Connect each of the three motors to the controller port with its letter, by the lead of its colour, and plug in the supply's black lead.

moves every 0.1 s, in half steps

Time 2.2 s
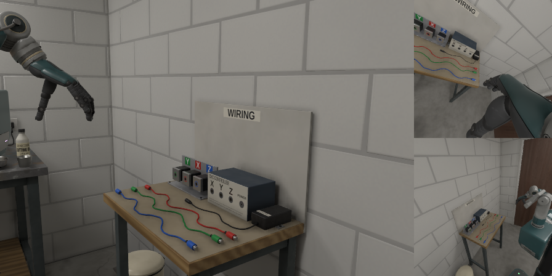C510 R415524457499600500597501524096t515488623i521606624m504606625r487607622l472604602e356509385

R499498504
B502499504
B508496515
R499500502 B517493531
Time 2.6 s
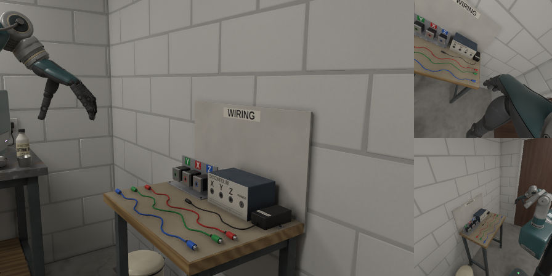C510 R417523459500600500597500526096t515488623i521606624m504606625r487607622l472604602e359509385

B526489547
B532487559
B537485567
B540484572
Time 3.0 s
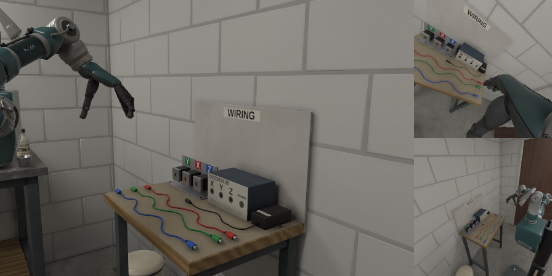C510 R439524476499600500590501543096t515488623i521606624m504606625r487607622l472604602e390509392

B541484574
B539485572
B536486566
B531487558
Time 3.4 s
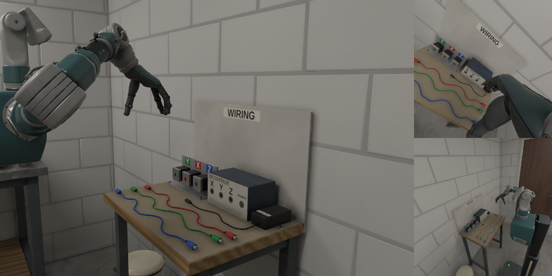C510 R460524501499600500580501560096t515488623i521606624m504606625r487607622l472604602e430509408

B525490546
B517493532
B509496516
hold
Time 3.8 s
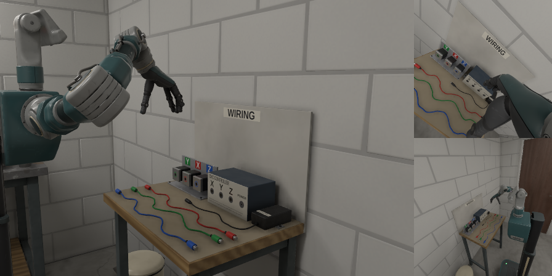C510 R466524512499600499575501567096t515488623i521606624m504606625r487607622l472604602e448509420

hold
hold
hold
hold
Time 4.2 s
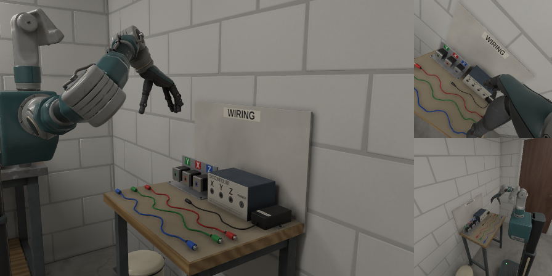C510 R466524511499600500575501566096t515488623i521606624m504606625r487607622l472604602e447509419

hold
hold
hold
hold
R498498504
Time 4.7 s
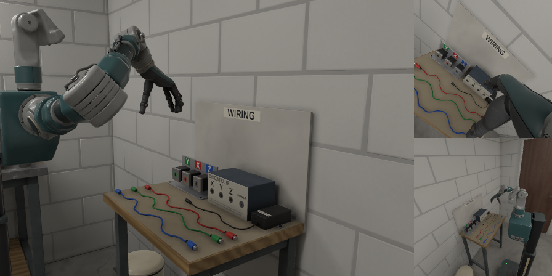C510 R466524511499600500575501566096t515488623i521606624m504606625r487607622l472604602e447509419

R501500507503498497500
R508500511503496494500
R514500517506494492500
R519500523509492489500
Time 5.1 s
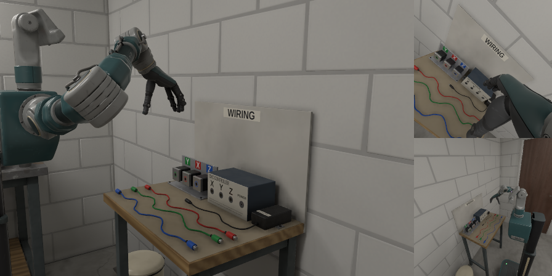C510 R468524513502600502573497568096t515488623i521606624m504606625r487607622l472604602e448510420

R523500527512490486500e513530505
R528500532512488483500e511528503
R529498536513486479500e511530503
R532498542515482475500e515540505
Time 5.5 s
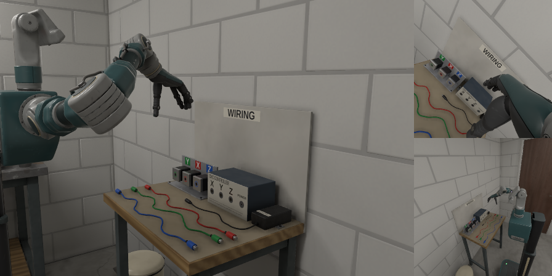C510 R475524520513598512565483574096t515488623i521606624m504606625r487607622l472604602e450513420

R533496546516480471500e515542505
R534494550516480468500
R531490553518478464500
R529488556518474458500
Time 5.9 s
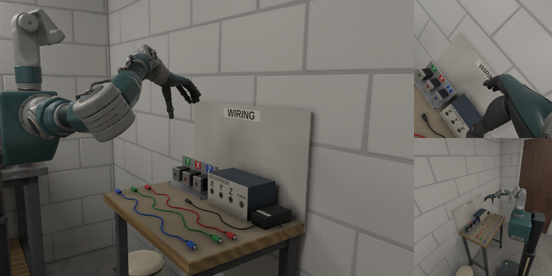C510 R483523530532591527547461579096t515488623i521606624m504606625r487607622l472604602e452519421

R524488560518472455500
R517486561517472451500e518542513
R506484564517470445500e519550517
R497482566517468440500e521556522
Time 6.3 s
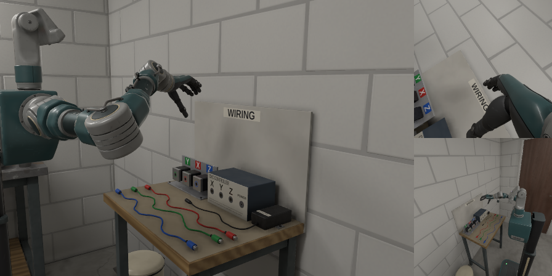C510 R488520543553571546512440579096t515488623i521606624m504606625r487607622l472604602e456529424

R490484565514466431500e515546519
R486488561510468421500e512536521
R483494555503472411500e511530514
R483500549499478401500e511524517
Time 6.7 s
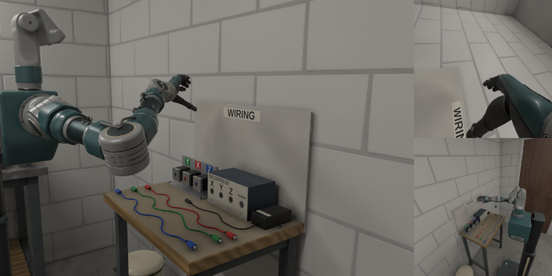C510 R486516556569532565459442571096t515488623i521606624m504606625r487607622l472604602e459538430

R481508546495482394500
R469516546495482391500
R451518550498480394500
R428518552502474401500
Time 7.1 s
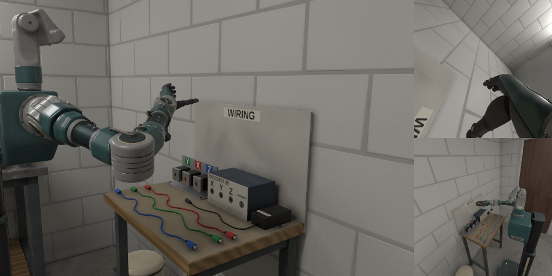C510 R480517566563478575423491563096t515488623i521606624m504606625r487607622l472604602e463544435

R407514553505470407500
R390516553507466412500e524526551
R379522553509462417500
R375532548509460417500
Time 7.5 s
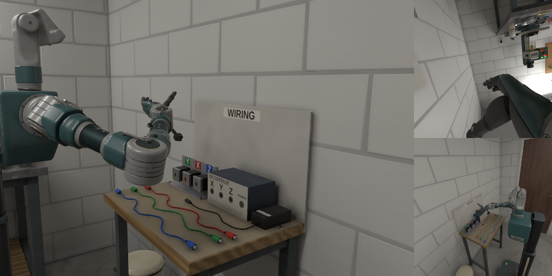C510 R457519577518445582420540544096t515488623i521606624m504606625r487607622l472604602e468549446

R373544541507460415500
R375558534506460414500e525502567
R382570530503460414500e524498571
R395582523503458414500e523492573
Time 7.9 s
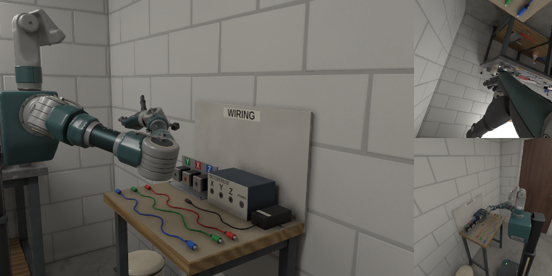C510 R429531584459448575448581528096t515488623i521606624m504606625r487607622l472604602e473550461

R409590518503458414500
R426596513503460414500
R445598509500462414500
R463598508500464414500
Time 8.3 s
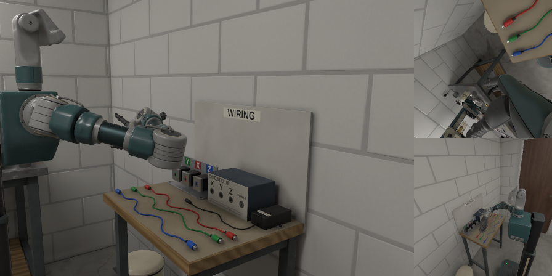C510 R412553586418486555498597523096t515488623i521606624m504606625r487607622l472604602e477546476

R481594507500466417500e509466567
R500586506499466418500e507460562
R515578507497468419500e506458558
R528566509500472422500e502458554
